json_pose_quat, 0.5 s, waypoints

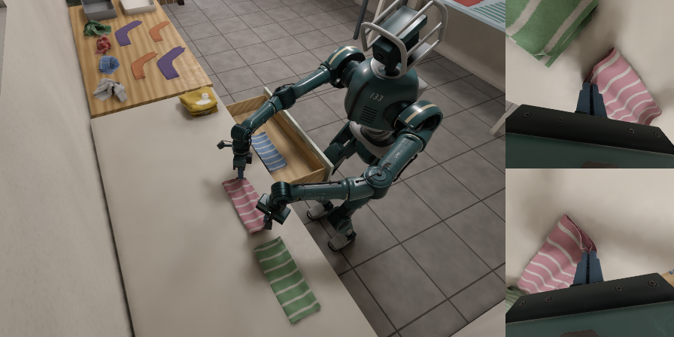R 639 -37 892, 9 16 -98, -53 -83 -18, 2. L 638 199 892, 10 -16 -98, 52 -83 19, 3. Base. Camera 949 682 1879, -29 -57 -77, -90 44 1
{"right": {"position": [0.639, -0.037, 0.892], "rotation": [0.089, -0.956, 0.279, -0.023], "gripper": 0.002}, "left": {"position": [0.638, 0.199, 0.892], "rotation": [0.091, 0.956, 0.276, 0.024], "gripper": 0.003}, "base": [0.000, 0.000, 0.000]}

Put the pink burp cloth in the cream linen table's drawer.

{"right": {"position": [0.631, -0.060, 0.990], "rotation": [0.196, -0.939, 0.276, -0.056]}, "left": {"position": [0.631, 0.179, 0.991], "rotation": [0.203, 0.939, 0.271, 0.055]}}
